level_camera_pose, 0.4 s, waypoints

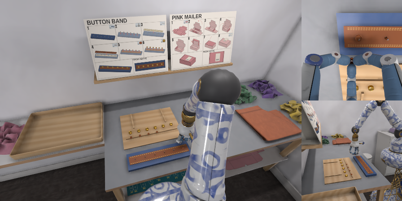R 187 717 472, 1 100 0, -96 1 27, 7, tips 0 -12 132, 10 6 133, -10 6 133. Base. Head -15 41. Camera 769, 0 66 75, 100 0 0
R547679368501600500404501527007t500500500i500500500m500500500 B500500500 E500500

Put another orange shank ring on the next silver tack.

R533679355500600499404500527000t500503498i495498497m504498497
